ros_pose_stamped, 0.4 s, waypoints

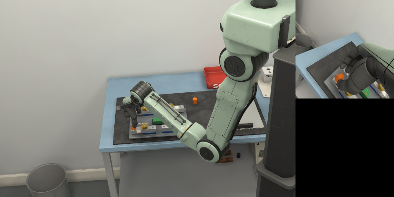R 615 22 100, 2 0 -100, 90 -43 1, 31, tips 19 31 149, 31 81 150, 8 81 150, -13 49 80. Base. Camera -502 911 1222, 61 -54 -58, -70 -71 -8
pose: {position: {x: 0.6148, y: 0.0224, z: 0.0996}, orientation: {x: 0.845, y: 0.535, z: 0.006, w: 0.004}}
gripper: {position: 0.0308}
thumb: {thumb_x: 0.0194, thumb_y: 0.0313, thumb_z: 0.1485}
index: {index_x: 0.0310, index_y: 0.0812, index_z: 0.1503}
middle: {middle_x: 0.0079, middle_y: 0.0812, middle_z: 0.1500}
ring: {ring_x: -0.0134, ring_y: 0.0485, ring_z: 0.0796}
base: {forward: 0.0000, left: 0.0000, turn_left: 0.000}

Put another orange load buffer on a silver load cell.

pose: {position: {x: 0.6312, y: -0.0319, z: 0.1238}, orientation: {x: 0.838, y: 0.545, z: 0.003, w: 0.005}}
thumb: {thumb_x: 0.0193, thumb_y: 0.0314, thumb_z: 0.1485}
index: {index_x: 0.0309, index_y: 0.0811, index_z: 0.1503}
middle: {middle_x: 0.0078, middle_y: 0.0820, middle_z: 0.1500}
ring: {ring_x: -0.0134, ring_y: 0.0480, ring_z: 0.0793}
